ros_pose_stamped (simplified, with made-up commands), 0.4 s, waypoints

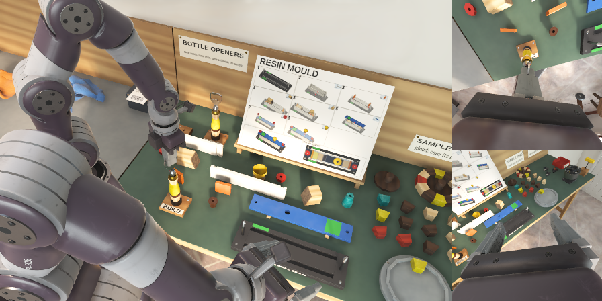R 381 -233 339, 81 18 -55, 24 -97 4, 94. L 280 212 212, 0 1 -100, 31 -95 -1, 2. Base. Camera 144 -449 961, 28 62 -73, 92 -39 2
right_pose: {position: {x: 0.3807, y: -0.2333, z: 0.3388}, orientation: {x: -0.874, y: -0.117, z: -0.471, w: 0.038}}
right_gripper: {position: 0.0940}
left_pose: {position: {x: 0.2799, y: 0.2120, z: 0.2115}, orientation: {x: -0.988, y: -0.157, z: -0.001, w: 0.004}}
left_gripper: {position: 0.0017}
base: {forward: 0.0000, left: 0.0000, turn_left: 0.000}

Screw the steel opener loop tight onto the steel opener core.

right_pose: {position: {x: 0.3815, y: -0.2328, z: 0.3385}, orientation: {x: -0.874, y: -0.117, z: -0.470, w: 0.038}}
left_pose: {position: {x: 0.2794, y: 0.2118, z: 0.2070}, orientation: {x: -0.963, y: -0.268, z: 0.005, w: 0.000}}
left_gripper: {position: 0.0532}
